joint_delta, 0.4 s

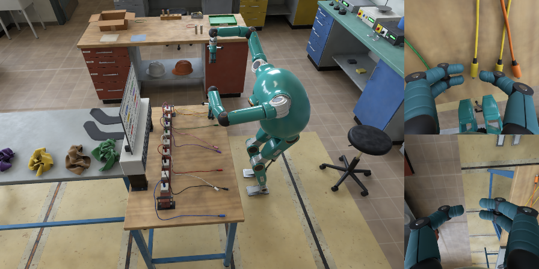R joints 64 117 -34 101 114 -93 -76, 394 -493 259, 1 0 -100, 1 100 0, 24, tips 0 -21 129, 12 20 130, -12 20 131. L joints 96 20 -69 88 74 -93 158, 433 -80 23, 0 0 -100, -32 -95 0, 24, tips 0 21 129, 12 -21 130, -12 -20 131. Torso joints 416. Base. Camera 605 1396 1300, -4 -71 -70, -100 7 -1

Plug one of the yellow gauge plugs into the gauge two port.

R500500500500500500500499t500499501i500501500m500501500 L481501489500478520494499t500500500i500500500m500500500 B500500500
